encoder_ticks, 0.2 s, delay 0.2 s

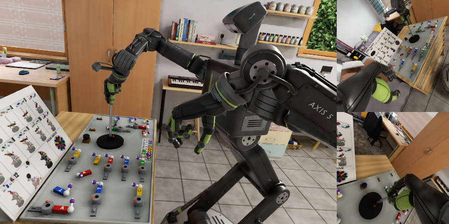R joints 115 29 -115 99 85 -103 137, 496 -203 219, 0 0 -100, 29 -96 0, 0, tips 15 40 124, 23 50 124, 6 59 125, -10 40 59, -21 40 54. L joints 99 88 -71 118 112 -79 -12, 364 328 310, 0 0 -100, -71 71 0, 31, tips 15 -24 125, 24 -70 126, 6 -70 125, -10 -40 66, -21 -39 59. Torso joints 388. Base. Camera 558 697 547, -32 -87 -37, -95 30 11
3358,2373,743,3173,3016,878,3602,0,15,40,124,23,50,124,6,59,125,-10,40,59,-21,40,54,3178,3054,1245,3385,3324,1154,1913,31,15,-24,125,24,-70,126,6,-70,125,-10,-40,66,-21,-39,59,388,0,0,2048

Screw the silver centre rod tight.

3362,2261,650,2930,3282,810,3889,0,18,59,116,22,47,123,5,48,121,-10,41,57,-22,42,51,3179,3054,1245,3388,3324,1154,1916,31,15,-24,125,24,-70,125,6,-71,125,-10,-40,66,-22,-39,58,388,0,0,2048
